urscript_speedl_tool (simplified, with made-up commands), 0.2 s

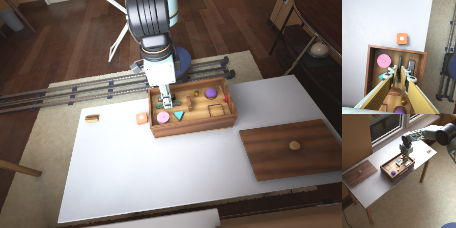R -68 523 389, 0 100 0, -11 0 99, 13. Camera 1363, -9 84 53, 99 10 0

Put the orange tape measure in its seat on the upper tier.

speedl(in_tool([0.000, 0.000, -0.015, 0.00, 0.00, 0.00]), a=5)
rq_move(236)
